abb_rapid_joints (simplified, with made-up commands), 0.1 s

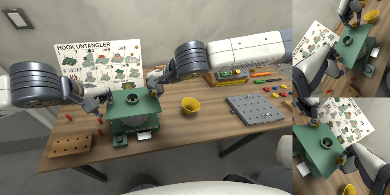R joints 118 50 -109 134 71 -61 66, 438 -105 174, 0 0 -100, 90 43 0, 10, tips 15 31 124, 16 67 124, 7 45 63, -10 43 56, -22 42 50. L joints 81 49 -67 139 68 -82 53, 401 86 175, 0 0 -100, -81 58 0, 22, tips 15 -19 124, 16 -69 125, 7 -44 74, -10 -40 66, -22 -39 60. Torso joints 664. Base. Head -10 49. Camera 126 -15 523, 65 -12 -75, -18 -98 0
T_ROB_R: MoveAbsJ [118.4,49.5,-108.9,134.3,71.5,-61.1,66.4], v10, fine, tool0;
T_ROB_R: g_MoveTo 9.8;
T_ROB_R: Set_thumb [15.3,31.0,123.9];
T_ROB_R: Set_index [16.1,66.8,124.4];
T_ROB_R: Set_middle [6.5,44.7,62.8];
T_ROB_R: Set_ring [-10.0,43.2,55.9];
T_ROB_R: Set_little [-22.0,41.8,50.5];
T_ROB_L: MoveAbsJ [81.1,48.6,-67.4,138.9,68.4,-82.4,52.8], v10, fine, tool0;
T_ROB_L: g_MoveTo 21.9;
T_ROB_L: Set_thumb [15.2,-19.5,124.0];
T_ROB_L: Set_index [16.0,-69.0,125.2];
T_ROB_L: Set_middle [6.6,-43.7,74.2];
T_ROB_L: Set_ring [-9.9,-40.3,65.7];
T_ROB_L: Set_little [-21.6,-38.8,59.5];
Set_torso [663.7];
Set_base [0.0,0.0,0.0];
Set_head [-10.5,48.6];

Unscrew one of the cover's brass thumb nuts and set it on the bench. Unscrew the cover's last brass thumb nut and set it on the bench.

T_ROB_R: MoveAbsJ [118.2,49.4,-109.0,133.9,71.4,-61.0,66.1], v20, fine, tool0;
T_ROB_R: g_MoveTo 0.0;
T_ROB_R: Set_thumb [16.6,46.3,119.6];
T_ROB_R: Set_index [17.0,58.6,122.3];
T_ROB_R: Set_middle [6.5,44.7,62.7];
T_ROB_R: Set_ring [-10.2,43.1,55.8];
T_ROB_R: Set_little [-21.6,41.8,50.3];
T_ROB_L: MoveAbsJ [81.2,46.0,-68.2,136.4,67.5,-82.6,52.7], v150, fine, tool0;
T_ROB_L: g_MoveTo 24.3;
T_ROB_L: Set_thumb [15.3,-19.5,124.0];
T_ROB_L: Set_index [15.5,-74.4,125.2];
T_ROB_L: Set_middle [6.5,-43.7,73.8];
T_ROB_L: Set_ring [-9.9,-40.4,65.8];
T_ROB_L: Set_little [-21.4,-38.8,59.5];
Set_base [0.0,0.2,0.0];
Set_head [-10.6,48.6];
